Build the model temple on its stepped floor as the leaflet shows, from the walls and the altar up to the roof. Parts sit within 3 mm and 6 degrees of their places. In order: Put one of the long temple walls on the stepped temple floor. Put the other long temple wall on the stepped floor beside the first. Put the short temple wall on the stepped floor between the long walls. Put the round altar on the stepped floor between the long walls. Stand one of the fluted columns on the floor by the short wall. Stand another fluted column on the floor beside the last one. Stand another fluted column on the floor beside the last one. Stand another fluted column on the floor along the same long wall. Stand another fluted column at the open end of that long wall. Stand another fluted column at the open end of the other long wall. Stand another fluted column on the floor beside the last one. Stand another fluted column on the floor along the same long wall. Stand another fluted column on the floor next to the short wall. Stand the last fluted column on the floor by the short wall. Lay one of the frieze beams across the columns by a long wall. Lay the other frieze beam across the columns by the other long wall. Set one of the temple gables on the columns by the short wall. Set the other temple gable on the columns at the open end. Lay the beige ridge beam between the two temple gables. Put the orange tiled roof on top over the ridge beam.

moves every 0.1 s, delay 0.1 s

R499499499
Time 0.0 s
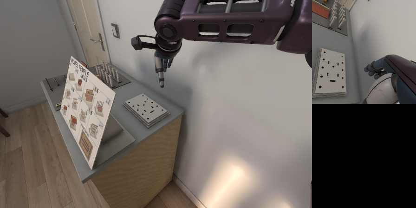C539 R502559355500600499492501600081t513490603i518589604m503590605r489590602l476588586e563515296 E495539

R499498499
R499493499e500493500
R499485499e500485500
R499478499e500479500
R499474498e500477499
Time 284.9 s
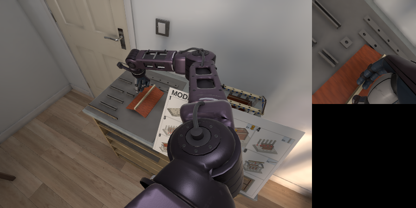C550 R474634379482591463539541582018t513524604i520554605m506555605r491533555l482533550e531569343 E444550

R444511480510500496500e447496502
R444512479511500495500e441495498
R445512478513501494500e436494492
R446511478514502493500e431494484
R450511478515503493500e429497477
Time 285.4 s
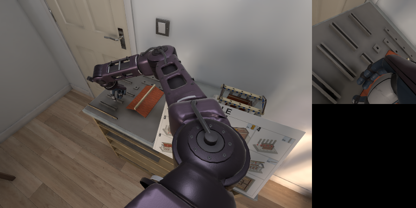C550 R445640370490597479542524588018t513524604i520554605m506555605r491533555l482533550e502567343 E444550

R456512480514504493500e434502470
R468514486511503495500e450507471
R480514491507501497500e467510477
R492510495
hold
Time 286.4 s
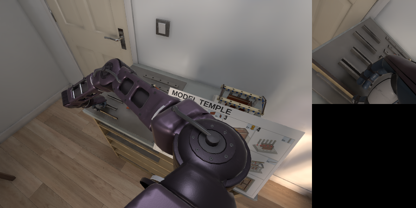C550 R425649363500600500547500588018t513524604i520554605m506555605r491533555l482533550e472570329 E444550

R500513498t500501500m500499500l501500500
R500510499t500503501i500495500m500496500
R500508499t500503501i500495500m500495500
R500504499t500504500i500495500
Rt500506500i500494500m500495500
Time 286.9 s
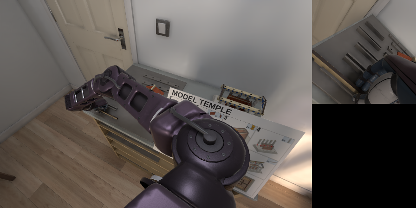C550 R425654363500600500547500588010t513527605i520549606m506550605r492533555l482533550e471574327 E444550

Rt500505500i500494500m500495500
Rt500505500i500496500
Rt500502499m499500500
Rt500504498i499496498m499500499r500501499
R500498498l500500499
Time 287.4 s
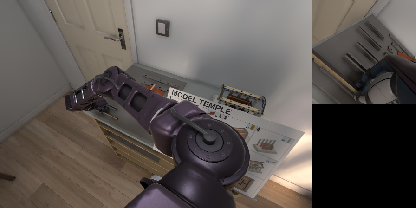C550 R425654363500600500547500588004t513530605i520546607m505546605r492533555l482533550e470575327 E444550

R500492498t500503499
R506484499499500501500r500500499
R517476501498500502500i499497499
R532473503496500504500
R545474504494499505500e554469532
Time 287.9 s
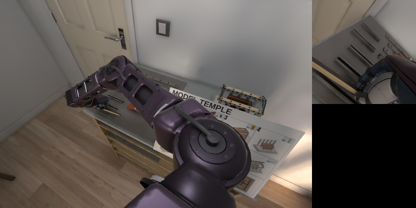C550 R430647364498600498547502588004t512530605i520545606m505547605r492534554l482533549e475569332 E444550

R553475505493497506500e563469529
R555478504492496506500
R556480504493496505500
R557483504494495504500t501503500
R556483504495495504500
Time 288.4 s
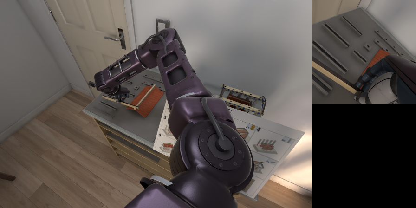C550 R456636366488598487541517590004t512530605i520545606m505547605r492534554l482533549e507556344 E444550

R557484504496496503500
R557485504496497502500t501503499
R556487503497498502500
R556487503498498502500
R556488503
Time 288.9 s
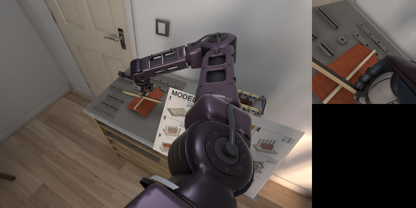C550 R485628368483596479534525591004t512530605i520545606m505547605r492534554l482533549e543557340 E444550

R557488503499499501500
R557489502e547507467
R556489502e539497468
R556489503e535489468
R556489503501500499500e531485468
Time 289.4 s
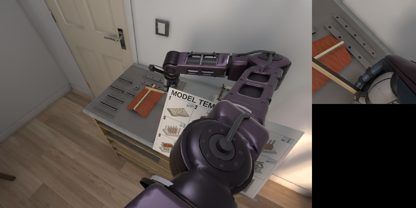C550 R514622370482596478532527591004t512530605i520545606m505547605r492534554l482533549e569561324 E444550

R556490502502500498500
R556490501502501498500
R556491500502501498500
R556491500503501498500
R556492499503501497500
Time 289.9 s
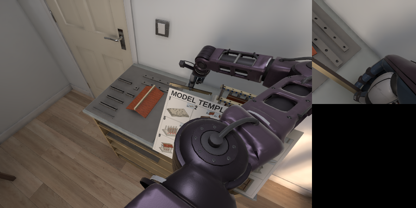C550 R544618371484597481533523592004t512530605i520545606m505547605r492534554l482533549e583556307 E444550

R556493498504502497500
R556493498504503496500e511500473
R556494497504504496500
R556495496505505495500
R555496494505505495500
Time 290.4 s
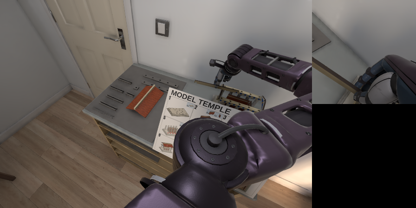C550 R573614371489599489539515591004t512530605i520545606m505547605r492534554l482533549e590554292 E444550

R554498492505505494500
R552501492505505494500
R545504492505503494500
R535508492504502495500e503511487
R522511494503501496500
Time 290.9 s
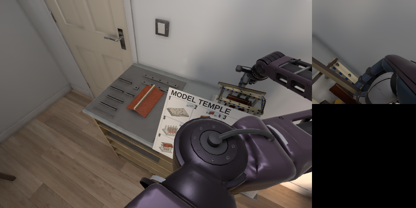C550 R600615367498600498546503589004t512530605i520545606m505547605r492534554l482533549e592554282 E444550

R511511496
hold
hold
R498499500
hold
hold
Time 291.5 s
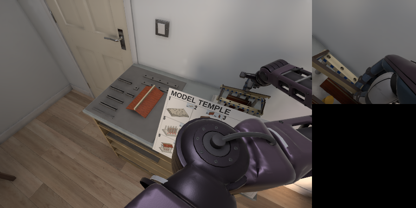C550 R605619366500600500546500589004t512530605i520545606m505547605r492534554l482533549e593558279 E444550

R498502500499503500500
R498505500498506501500
R497506500498507502500
R497506500498507502500
R498504500
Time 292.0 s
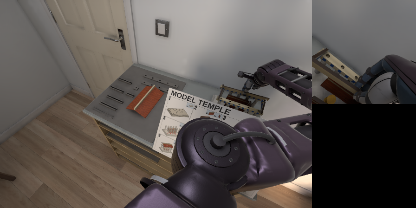C550 R605621366498600498553503585004t512530605i520545606m505547605r492534554l482533549e593559281 E444550

R499502500
hold
R498501499
R498502499
R498502500
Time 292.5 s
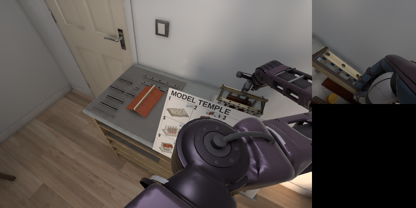C550 R605622366498600497555504583004t512530605i520545606m505547605r492534554l482533549e592560282 E444550

R499502500
R498502500
hold
hold
hold
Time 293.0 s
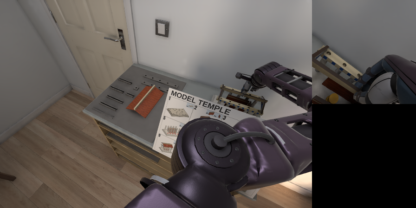C550 R605624366498600497555504583004t512530605i520545606m505547605r492534554l482533549e592560282 E444550

hold
hold
R498500500
R497500500
hold
hold
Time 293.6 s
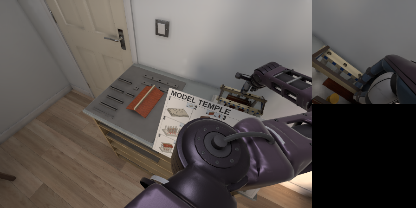C550 R604624366498600497555504583004t512530605i520545606m505547605r492534554l482533549e592560282 E444550

hold
R499500500
R499501500i500499500
Rt500501500
R498501499t500499500i500501500m500501500
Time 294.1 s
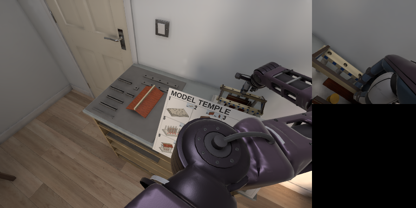C550 R604624366498600497555504583004t512530605i520546606m505547605r492534554l482533549e592561282 E444550

Rt500497500i500503500m500504500
Rt500495500i500505500m500506500
Rt500495499i500509499r500500501l500500501
Ri500506499m500503500
Rt500499500r500500501
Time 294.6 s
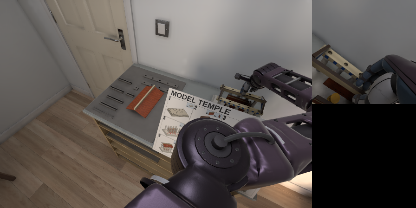C550 R604625366498600497555504583015t512525604i520552605m505553605r492534554l482533549e592561282 E444550

Rr500500501
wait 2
R499494500
R498488500500501500500
R497486499500506500500
R495486497500512500500t500499500i500502501m500502501
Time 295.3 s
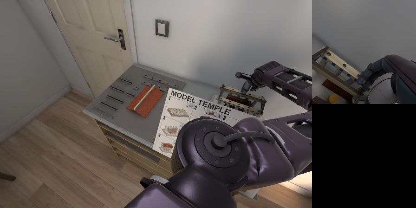C550 R604622366497600497556504583017t512524605i520554605m505554605r492534555l482533550e592560282 E444550

R493489497499516500500
R492492497499518500500i500501500
R491495497500518499500
R490495497500518499500
R489496497499518500500e496487514
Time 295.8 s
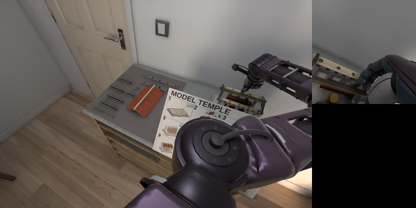C550 R602618365497600497576504565020t512523605i520555605m505555606r492534555l482533550e592557284 E444550

R488497497499518500500e494480519
R488499496499519500500e493480519
R487500497500518500500e493484517
R487500497500518500500e492487519
R488501497500518500500e491489520
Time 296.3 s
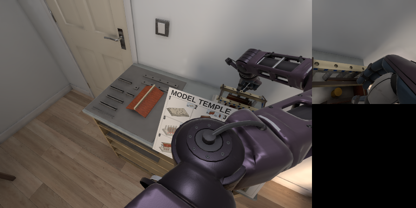C550 R596616363496600498593505537020t512523605i520555605m505555606r492534555l482533550e589548292 E444550

R488501498500519500500e490489520
R487501498500519499500e489490521
R487501498499518499500e488492522
R488502498499518499500e487492522
R488502498500518499500e486492522
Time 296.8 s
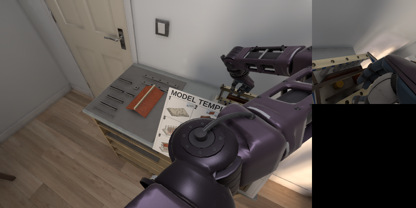C550 R591617362496600499600504505020t512523605i520555605m505555606r492534555l482533550e584543302 E444550

R487502497500518498500e485491521
R486501497500517498500e483489521
R486500497499515498500e483490520
R490500498499510499500e488494514
hold
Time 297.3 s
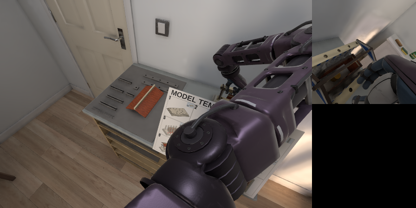C550 R585618361499600499597501474020t512523605i520555605m505555606r492534555l482533550e577537312 E444550

R499499499
hold
hold
hold
B501500500
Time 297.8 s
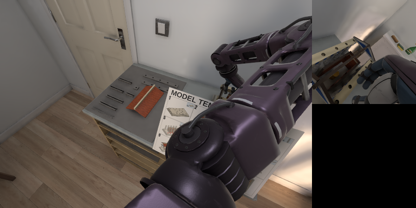C550 R584618361499600499596501471020t512523605i520555605m505555606r492534555l482533550e576537313 E444550

B506502502
B516505507
B529508512
B540511516
B550514519
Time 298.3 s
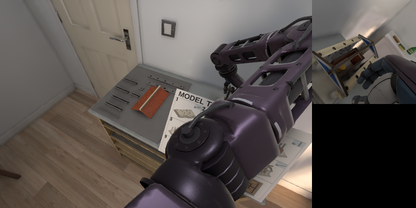C550 R583618361498600499596501471020t512523605i520555605m505555606r492534555l482533550e576537313 E444550

B556517522
B560518524
B563519526
B563519525
B560518524
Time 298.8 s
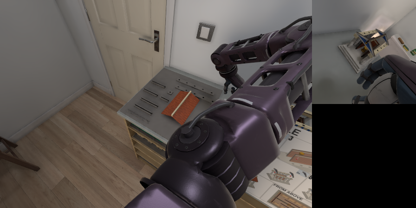C550 R584618361499600499596501471020t512523605i520555605m505555606r492534555l482533550e580536311 E444550

B555516522
B547514519
B537511515
B526507511
B514504506
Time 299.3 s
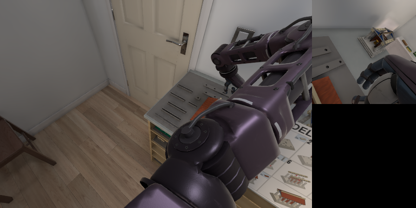C550 R584618361499600499596500471020t512523605i520555605m505555606r492534555l482533550e579537312 E444550

hold
hold
hold
hold
hold
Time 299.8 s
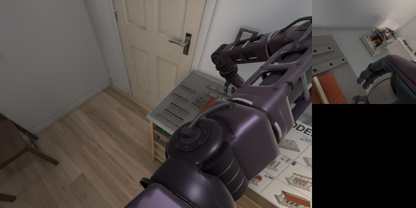C550 R584618361499600499596501471020t512523605i520555605m505555606r492534555l482533550e575537313 E444550

hold
hold
hold
E491498
E468493
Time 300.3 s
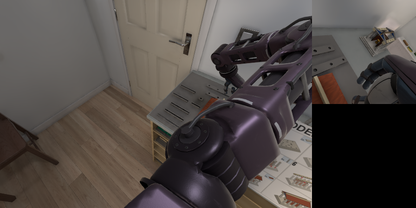C550 R584618361499600499596501471020t512523605i520555605m505555606r492534555l482533550e576537313 E444550

E437486
E411480
E404478
E417480
E447487
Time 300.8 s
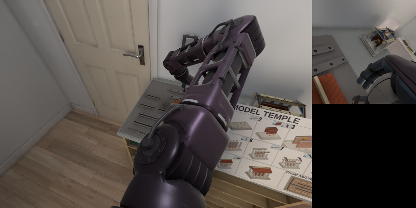C546 R532619382499600498600501507020t512523605i520555605m505555606r492534555l482533550e541538335 E423545

hold
hold
hold
hold
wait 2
R497509496500505500500e491504505
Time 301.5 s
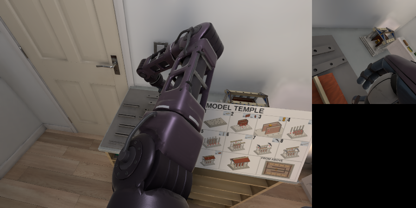C544 R511620385500600498598501520020t512523605i520555605m505555606r492534555l482533550e527539339 E415544

R494520492501511500500e482506509
R492529491501514499500e474509512
R492533491501516499500e471514513
R493534491500517500500e471517512
R494531491500517500500e474518510
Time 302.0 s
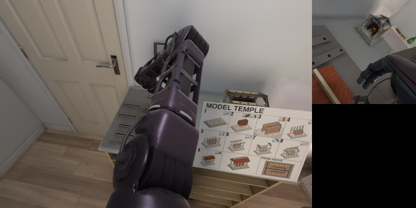C544 R509631382500600500600500502020t512523605i520555605m505555606r492534555l482533550e518542343 E415544

R495526492500515500500e479516507
R496519494500512500500e484514505
R498511496500507500500
hold
hold
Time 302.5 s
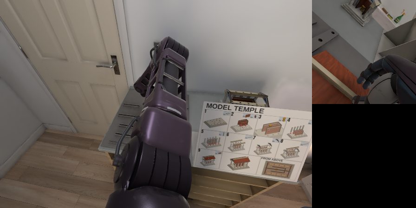C544 R507643379500600499598500479020t512523605i520555605m505555606r492534555l482533550e509549347 E415544

hold
R499499499
R499500499
R499504500500501499500
R499509500t501502499m500499499
R499512500500501499500t501507499i499498500m500497499r500500499
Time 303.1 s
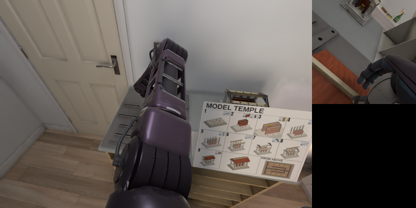C544 R507644380500600499597499478020t512523605i520555605m505555606r492534555l482533550e508550347 E415544

R499512499t500505500i500495500m500495500r500500501
R499509499r500500501
R499506499t500503500i500495500m500496500
Rt500504500i500495500m500495500
Rt500504500i500495500m500495500
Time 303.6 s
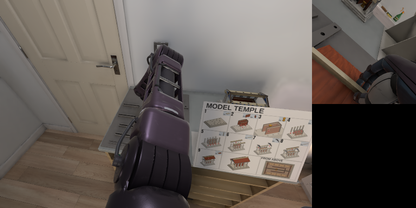C544 R507649380501600499597499477008t513530604i520550605m505550605r492534556l482533550e506555348 E415544

Rt500499500i500497500m500499500r500500499
Rt501505498i499498499m500498498
Rt501507497m500498498r500500497l501500498
R499498499t501508498i499497499m500497499
R500495498t500506498
R499491500500497500500r500500498l500500498
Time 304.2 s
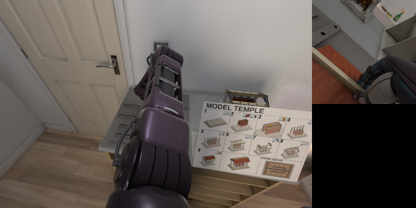C544 R507649380501600499597499477005t513531604i520548606m505548605r492534554l482533548e506555348 E415544

R498486505500491500500t500505499r500500498
R497484509500486500500
R497485510500483500500i500497499r500501499l500501499
R497485512500481500500r500501499
R497485513500481500500
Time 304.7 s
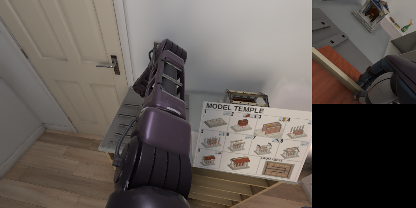C544 R506643383501600499600499494005t513530605i520548606m505548606r492534551l482533546e508550347 E415544

R498483514500481500500
R497483514500482500500
R497482514500482500500
R498482515500481500500
R498481515500481500500
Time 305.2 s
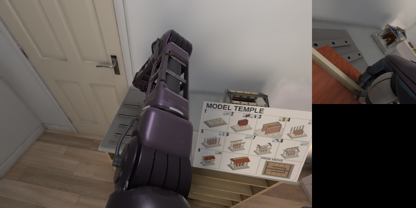C544 R505635391501600499596499528005t513530605i520547606m505548606r492534551l482534546e511544345 E415544

R497481515501481500500
R497481515501481501500
R497480515500481501500
R498480514500481500500
R498481515500481500500
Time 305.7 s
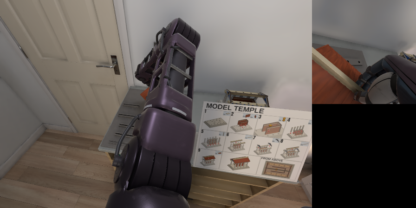C544 R504626399501600499581500558005t513530605i520547606m505548606r492534551l482534546e514537343 E415544

R497482514500482500500
R497481514501481500500
R497482514501481500500
R498483513500482501500
R498484513500482501500
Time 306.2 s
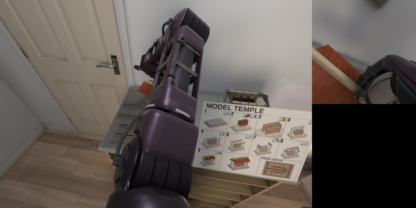C544 R503616407501600500557499582005t513530605i520547606m505548606r492534551l482534546e517532340 E415544

R498485513500481500500
R497485513501482500500
R497485514501483500500
R497487511501488500500
R498493505500494500500
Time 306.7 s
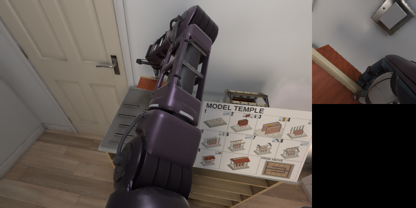C544 R502609415500600500528500596005t513530605i520547606m505548606r492534551l482534546e521531339 E415544

hold
hold
hold
B498500496
B492500486
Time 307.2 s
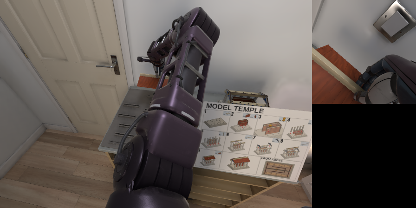C544 R502607416500600500523500597005t513530605i520547606m505548606r492534551l482534546e522531339 E415544

Rt502506498i499498499 B484501471
B475502456
B468502443
B463503434
B460503429
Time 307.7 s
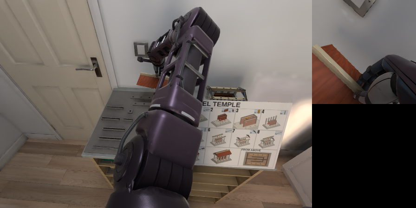C544 R502607416501600500523500597005t514531604i520548606m505548606r492534551l482534546e523531338 E415544

B459504427
Rt500505499 B461504430
B464503435
B469502443
B476502456
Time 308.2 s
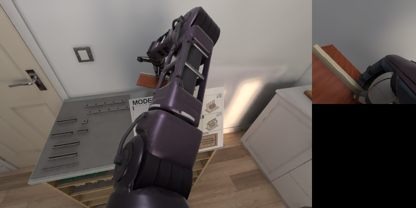C544 R501607416500600500523500597005t514531605i520548606m505548606r492534551l482534546e522531338 E415544

B483501470
B492500486
hold
hold
hold
